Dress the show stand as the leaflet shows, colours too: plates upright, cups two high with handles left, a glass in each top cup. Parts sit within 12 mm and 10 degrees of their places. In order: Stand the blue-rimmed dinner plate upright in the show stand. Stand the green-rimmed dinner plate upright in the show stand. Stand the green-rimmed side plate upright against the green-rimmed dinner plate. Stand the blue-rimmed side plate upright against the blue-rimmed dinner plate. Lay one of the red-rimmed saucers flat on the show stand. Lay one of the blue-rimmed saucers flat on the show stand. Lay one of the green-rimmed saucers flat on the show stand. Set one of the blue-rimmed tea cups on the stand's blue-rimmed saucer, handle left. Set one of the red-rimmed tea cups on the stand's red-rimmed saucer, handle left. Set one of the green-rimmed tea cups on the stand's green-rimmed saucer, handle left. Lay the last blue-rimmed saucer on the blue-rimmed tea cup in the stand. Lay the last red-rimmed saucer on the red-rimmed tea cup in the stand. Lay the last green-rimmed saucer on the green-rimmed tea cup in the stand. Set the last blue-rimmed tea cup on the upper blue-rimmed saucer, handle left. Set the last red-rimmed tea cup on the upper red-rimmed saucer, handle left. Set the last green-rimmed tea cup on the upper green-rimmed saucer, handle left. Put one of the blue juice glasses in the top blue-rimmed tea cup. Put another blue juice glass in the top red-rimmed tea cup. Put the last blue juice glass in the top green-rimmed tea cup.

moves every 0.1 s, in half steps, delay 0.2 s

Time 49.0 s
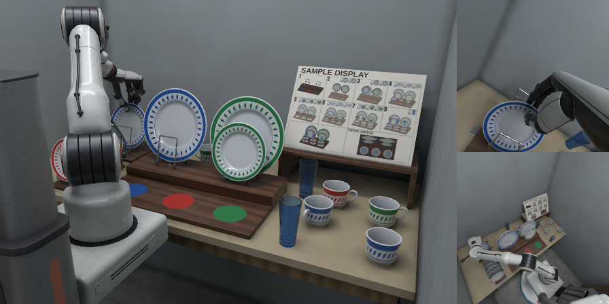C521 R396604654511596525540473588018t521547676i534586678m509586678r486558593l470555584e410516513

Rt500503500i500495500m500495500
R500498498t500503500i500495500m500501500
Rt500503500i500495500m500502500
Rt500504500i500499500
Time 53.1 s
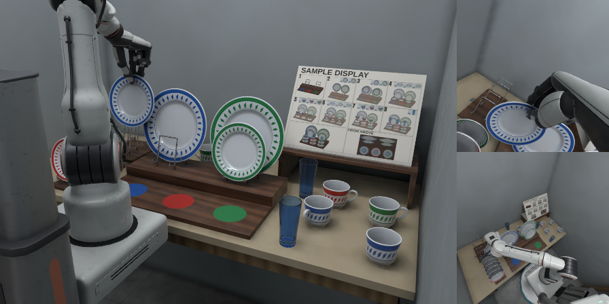C521 R416567604504598519540481590000t521559675i534576678m509578676r486561580l469559572e426494460

R577534427505502492500
R572538437507502493500
R567542448507502493500
R552540463507502493500
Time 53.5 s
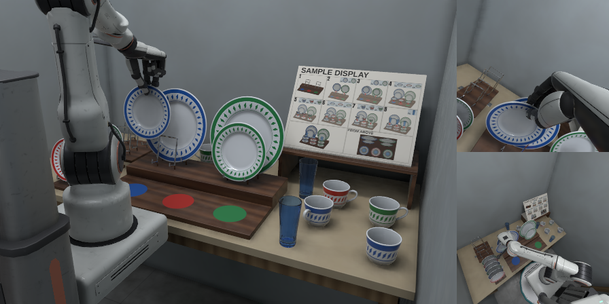C521 R432573588508597523540476588000t521559675i534576678m509578676r486561580l469559572e428495441

R534528477505500494500
R517516488
hold
hold
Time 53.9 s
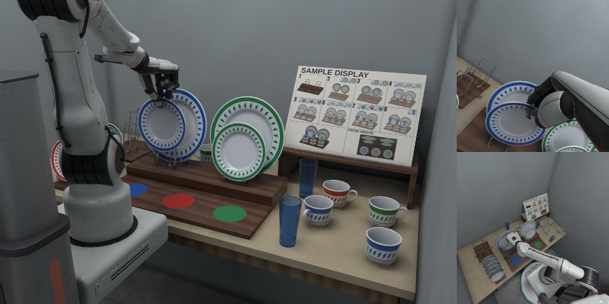C521 R444581580512595528539469587000t521559675i534576678m509578676r486561580l469559572e426497433

hold
hold
hold
R500500500
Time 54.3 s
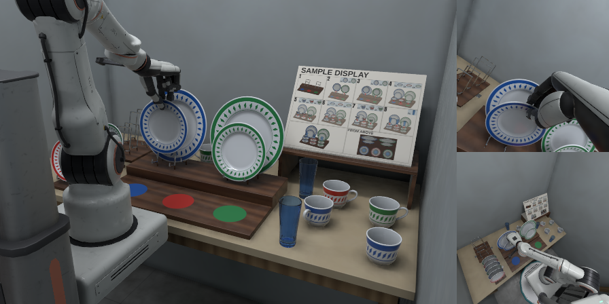C521 R444582580513595528539469587000t521559675i534576678m509578676r486561580l469559572e426497433

hold
R500500500
hold
hold
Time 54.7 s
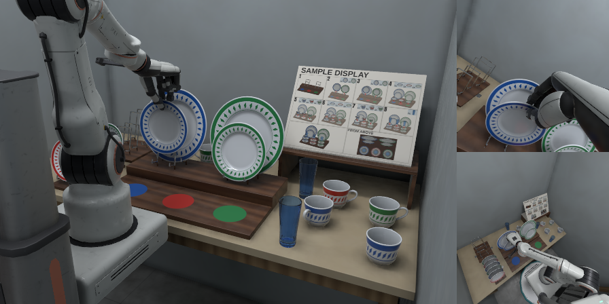C521 R444582580513595528539469587000t521559675i534576678m509578676r486561580l469559572e426497433

R502504502502502500500
R504514504502504500500
R503528508500504500500
R505536513500506500500
R507536513500506500500
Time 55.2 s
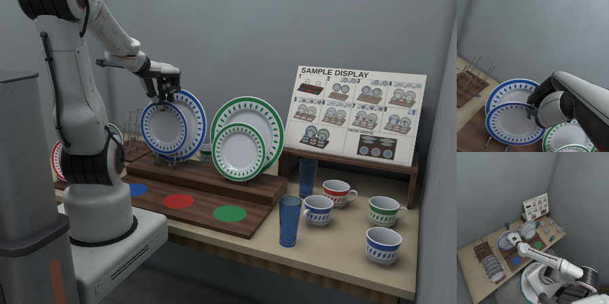C521 R445584581513595529540469586000t521559675i534576678m509578676r486561580l469559572e426496435

R507532511500506500500
R505524507
R505518507t504526489i497486494m499488494
R504510502t501509497i499495498m499496498
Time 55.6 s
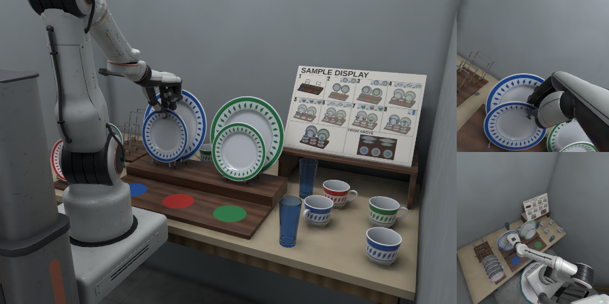C521 R446592583514595527544469584000t521559675i534577678m509579677r486561580l469559572e427495442

R502504502t500499500i500501500m500500499
Rt500499500m500501500
Rt500498500i499501500m500501500
R502500498t500498500i500502500m500501500
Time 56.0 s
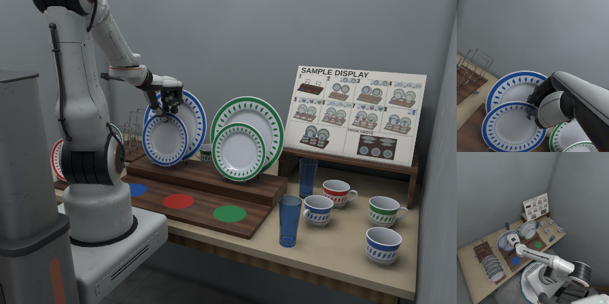C521 R446595584514595527544469584000t521558676i534578678m509580677r486561580l469559572e427494445

Rt500493500i500506500m500505500r500499502l500499502
Rt500491500i500508499m500508500r500496504
Ri500505500m500505501r500498508l501497507
R500498498t500496501m500501501r500499506l501498505
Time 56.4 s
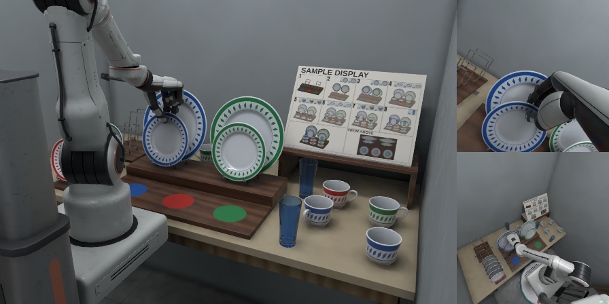C521 R446595584514595527544469584010t521552676i534583678m509584677r486560581l469558573e427494445

R500492498r500500504l502497505
R502484500r500500503l501498504
R502470502t501500500r500500503
R502458502r500500503l500500502
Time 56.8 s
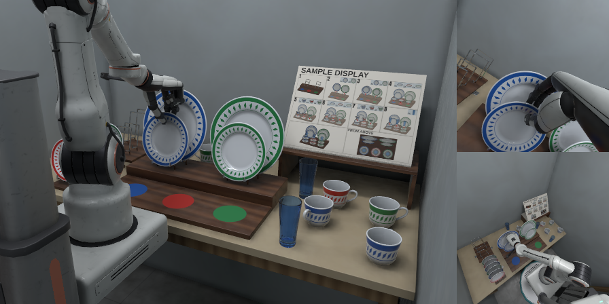C521 R446594584514595528544469584019t521546677i534586678m509587678r486557588l470555580e427494445

R494452499500502498500r500500503l500501502
R480454496t500501500m500499500r500500503
R455466492500500500500l501501502
R431480487
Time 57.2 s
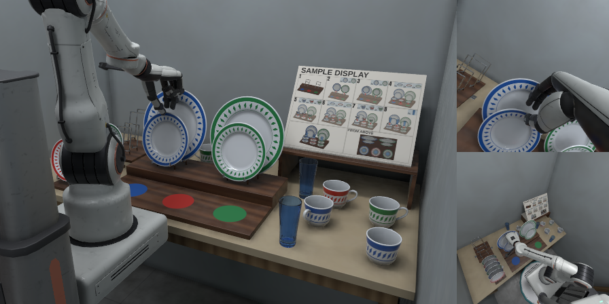C521 R445585585515595527545469584019t521546677i534586678m509587678r486557592l469555583e427495442

R417492484
R415498482
R435500486
R459502490
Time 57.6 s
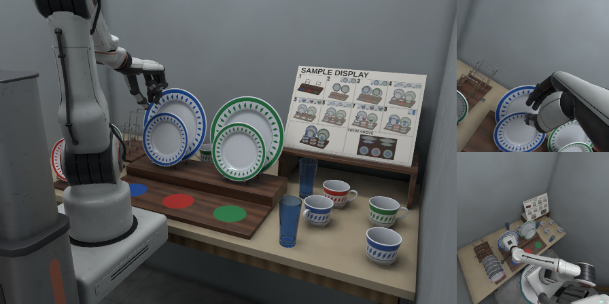C521 R430581582516595528545468583018t521547677i534586678m509586678r486557594l470555585e430495438

R482502496
hold
R502500498
hold
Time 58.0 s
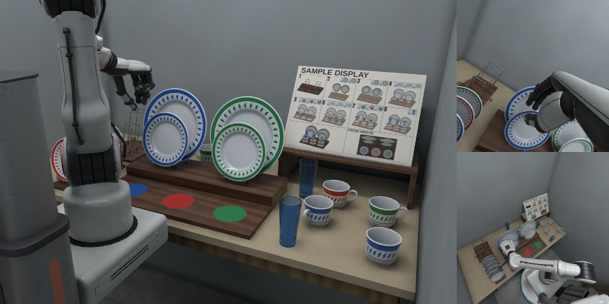C521 R422581580516595528545468584018t521547677i534586678m509586678r486557594l470555585e432495439

hold
hold
B496502500
B486508500
R498498498 B472516500
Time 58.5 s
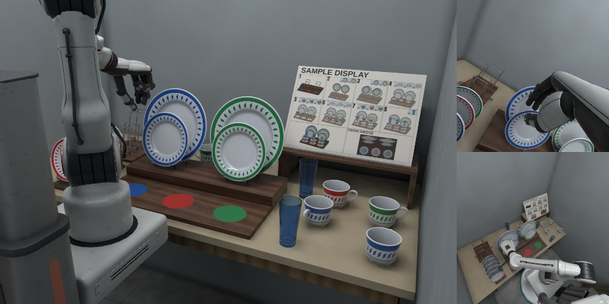C521 R422582580515595527545469584018t521547677i534586678m509586678r486557594l470555585e432495439

B461522500
B457523500
B461521500
B472515500
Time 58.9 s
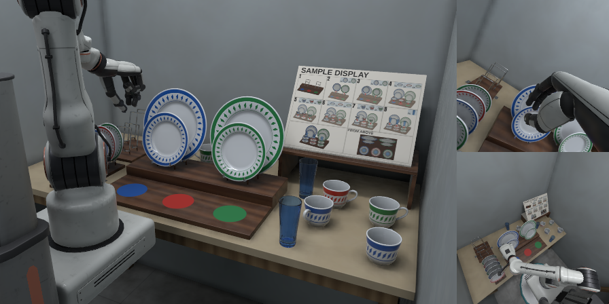C521 R413582573515595527545469584018t521547677i534586678m509586678r486557594l470555585e423495432

B486508500
R506500503500500502500
hold
hold
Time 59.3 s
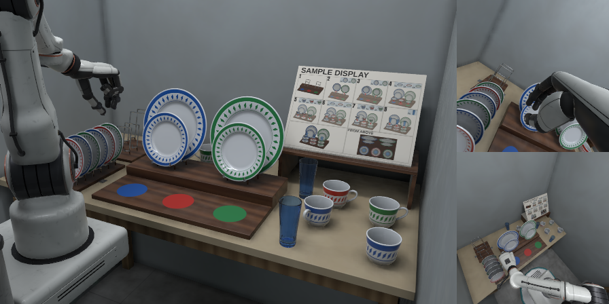C521 R401581564516595528544468584018t521547677i534586678m509586678r486557594l470555585e411495423

hold
R500500498
hold
hold
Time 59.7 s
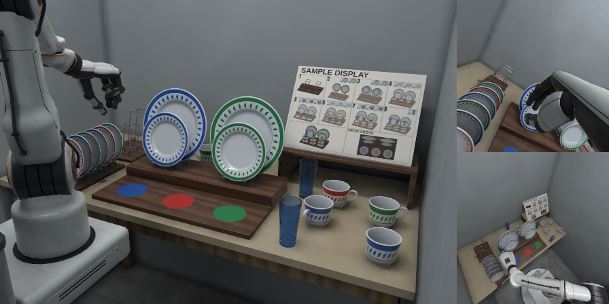C521 R401581565515595528545469584018t521547677i534586678m509586678r486557594l470555585e411495424

hold
R492506499
R480514500502498500500
R460526502502498498500
R441536502502498498500
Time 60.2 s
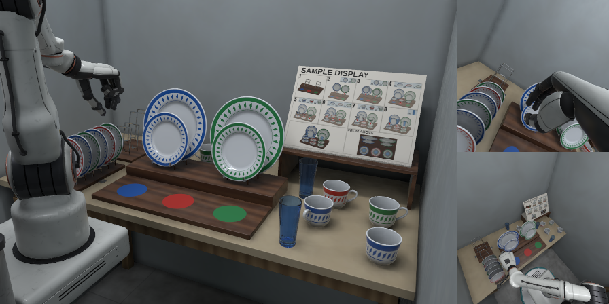C521 R400582565515595528545468584018t521547677i534586678m509586678r486557594l470555585e411495424

R427544503504496498500
R419546502504494498500
R417546504504496498500
R419546504504496500500
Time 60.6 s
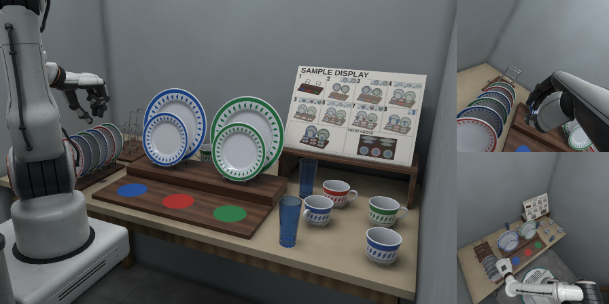C521 R387591565516594531542465584018t521547677i534586678m509586678r486557594l470555585e410494432

R423546503504494500500
R434542502504494500500
R454530502
R476518500502498500500
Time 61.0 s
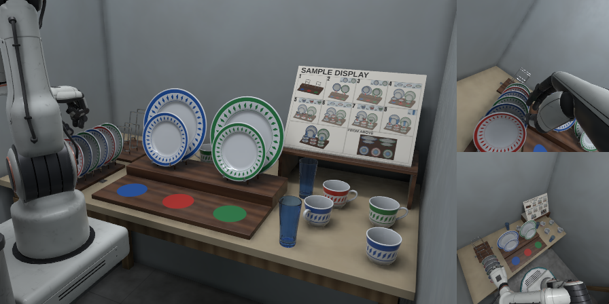C521 R369601566517592534539462584018t521547677i534586678m509586678r486557594l470555585e403494445

R492508499
R500502498
hold
hold
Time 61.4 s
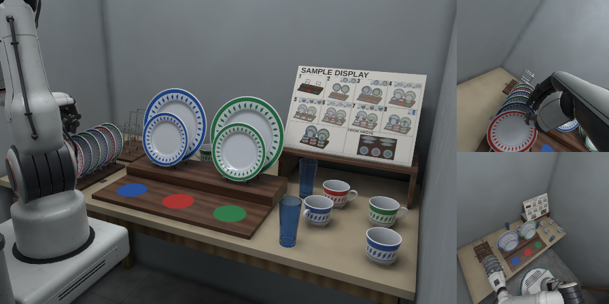C521 R364605567517592536538461584018t521547677i534586678m509586678r486557594l470555585e398495451

R502504498
R502512498
R504524500498500502500
R504530500
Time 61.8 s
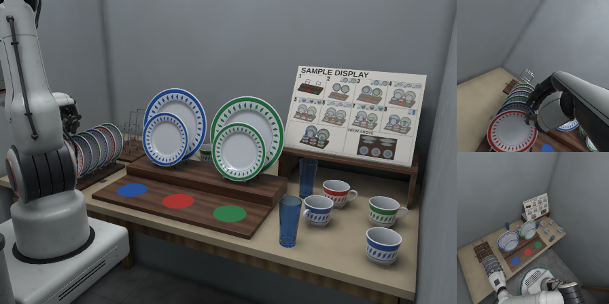C521 R364605567516592536538461584018t521547677i534586678m509586678r486557594l470555585e398495451

R504530500
R502526500t500503500i500497500m500497500
R502518500t500505500i500495500m500495500
R502510498i500495500m500494500
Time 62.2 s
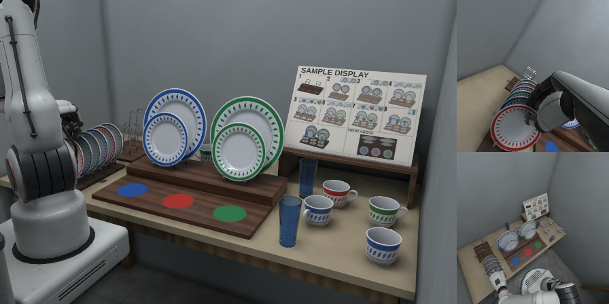C521 R365612567516593535538462584018t521547677i534586678m509586678r486557594l470555585e396495454

R502504498t500505500i500494500m500494500
Rt500504500i500494500m500499500
Rt500504500i499494500
Rt500504500i499495500
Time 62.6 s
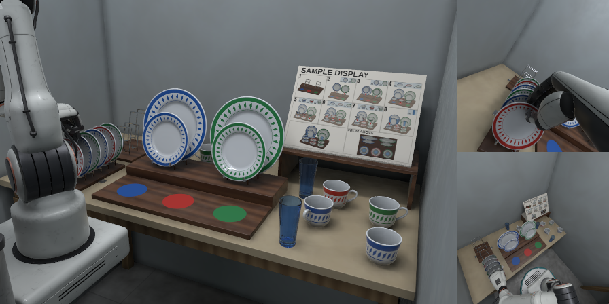C521 R365614567516592535538462584005t522553677i534579678m509579678r486557594l470555585e394496456

Rt500500499i499498499m500499499
Rt501514495i498492497m499492497r500500498l500500498
Rt503528488i496485493m499486493r500500496l500500496
Rt505538482i496481491m499483491r500500496l501500496
